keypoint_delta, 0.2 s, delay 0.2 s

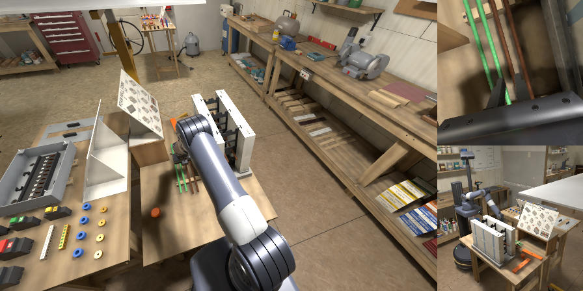R -202 831 632, -10 95 29, 95 0 32, 21. Base. Head -20 47. Camera 920, 0 73 68, 100 0 0

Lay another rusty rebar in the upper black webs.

R500515505 B500500500
